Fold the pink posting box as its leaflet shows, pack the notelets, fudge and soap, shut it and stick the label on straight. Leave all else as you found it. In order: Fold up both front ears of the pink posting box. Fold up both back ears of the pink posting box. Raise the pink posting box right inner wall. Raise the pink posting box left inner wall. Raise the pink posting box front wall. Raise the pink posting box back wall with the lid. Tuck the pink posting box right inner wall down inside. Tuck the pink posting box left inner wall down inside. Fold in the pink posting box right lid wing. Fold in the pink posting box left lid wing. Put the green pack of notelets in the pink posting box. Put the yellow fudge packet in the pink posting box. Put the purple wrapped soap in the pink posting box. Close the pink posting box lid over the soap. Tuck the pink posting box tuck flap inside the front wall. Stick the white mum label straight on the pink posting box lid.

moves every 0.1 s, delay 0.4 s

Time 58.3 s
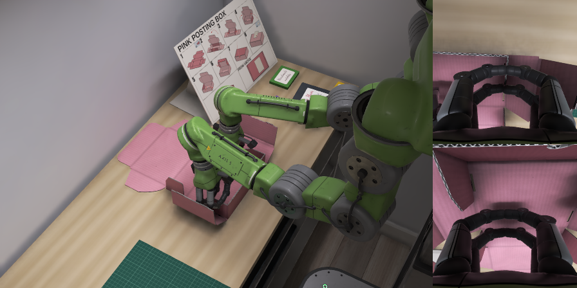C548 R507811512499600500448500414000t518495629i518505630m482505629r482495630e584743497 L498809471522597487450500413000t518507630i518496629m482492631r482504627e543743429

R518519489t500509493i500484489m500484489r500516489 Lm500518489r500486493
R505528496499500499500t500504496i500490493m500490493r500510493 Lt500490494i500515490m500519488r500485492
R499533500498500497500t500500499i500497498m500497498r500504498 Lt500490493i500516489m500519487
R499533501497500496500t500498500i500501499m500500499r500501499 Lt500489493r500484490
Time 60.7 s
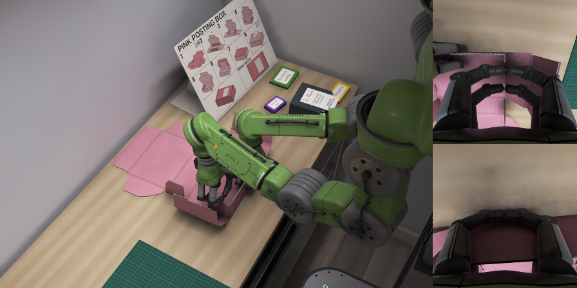C548 R524825500507600495447500415000t519494628i518504628m482506625r482493625e594748494 L497801470515599492452500412005t518512630i518491630m482490630r482510629e547742426

Rt500497501i500503501 L453502525508500514500t500498500i500502500m500501500r500499500
L453502525507500514500t500496501i500504501m500504501r500496501
Rt500503499i500496498m500496501r500505501 L454503524507500514500i500504501m500504501
Rt500511494i500485490m500487494r500514494 L459507522507500513500t500496500i500505500m500505500r500496500
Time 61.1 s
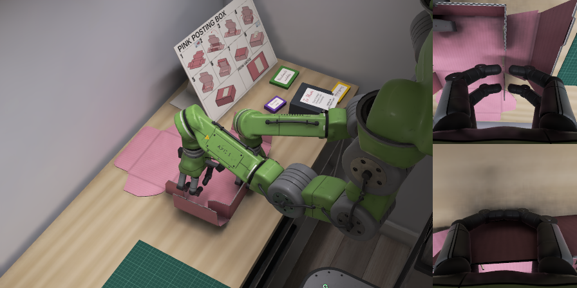C548 R524825500507600495447500415000t519493628i518504628m482506626r482493626e594748494 L480799479500600500453500412010t518513630i518487631m482487630r482513630e540742431

Rt500517488i500477481m500479485r500522485 L465514519506500511500t500496500i500505500m500505500r500495500
Rt500514490i500480484m500480487r500521487 L478522512504500507500t500496497i500507496m500506496r500493496
Rt500509494i500485489m500484492r500517492 L489529505t500490493i500516489m500516489r500484489
Rt500505497i500490494m500491497r500511497 L497532501t500492495i500512492m500512492r500488492
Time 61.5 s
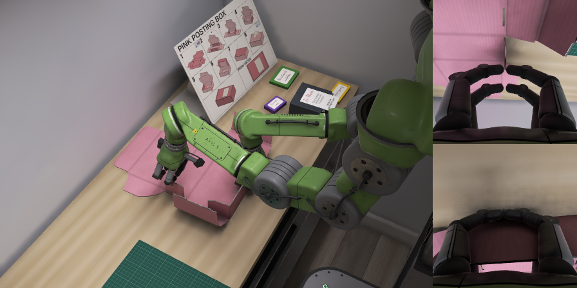C548 R524825500507600495447500415000t519491629i518506628m482506626r482493626e594748494 L461800489482598510453500412001t518509631i518491631m482491631r482509631e533741436

Rt500501499i500496498m500496501r500505501 L501529500t500498499i500505498m500505498r500495498
Rt500496501i500502501m500502504r500499504 L508517496t500500499i500502499m500502499r500498499
Rt500497501i500503501 L514503493499500499500m500501499
Rm500503504 L516491492497500495500r500498498
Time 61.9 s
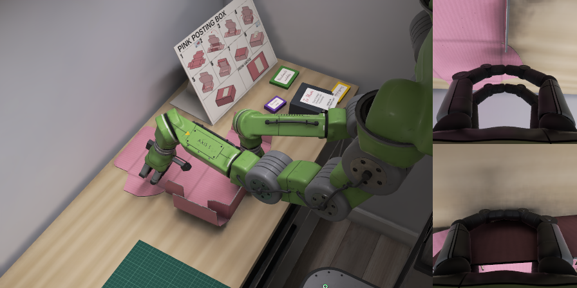C548 R524826500507600495447500415000t519494628i518504627m482505625r482494625e594748494 L451808494472595515453500412000t518506630i518495630m482494630r482506630e528741438

Rt500503499i500496498m500499502r500502502 L515486492495500491500t500496498i500506496m500507496r500493496
Rt500511494i500485490m500490495r500511495 L516486491494500489500t500489493i500516488m500517488r500483488
Rt500517489i500477482m500482488r500518487 L518487491493500487500t500483487i500524479m500525479r500475479
Rt500514490i500480484m500483489r500517488 L519489490493501487500i500524479m500525479r500474479
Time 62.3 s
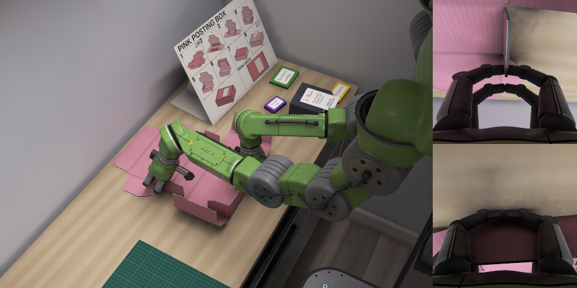C548 R524826500507600495447500415000t519491629i518506628m482506625r482494625e594748494 L453815493472595515453500412000t518507630i518495630m482494630r482506631e531744437

Rt500509494i500485489m500488494r500513493 L521493489494501488500
Rt499505497i500490494m500493498r500507498 L521496489495500491500t500485489i500522482m500523482r500477482
Rt499501499i500496498m500498502r500502501 L522498489495500492500t500484488i500524480m500525480r500475480
Rt500496502i500502502m500504505r500496505 L522500489495500492500
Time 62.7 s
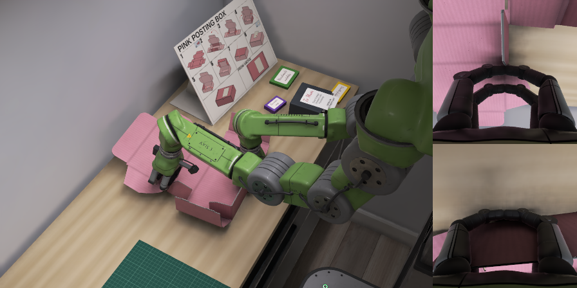C548 R524826500507600495447500415000t519494628i518504627m482506624r482494624e594748494 L460808489485599508454500411000t518505629i518496629m482495629r482505629e530740438

Rt500497501 L521502489495500491500
Ri500502501 L520503490496500491500
Rt500503498i500497497m500500502r500500502 L520503490496500493500i500525480
Rt500511493i500486489m500491496r500509495 L520505490
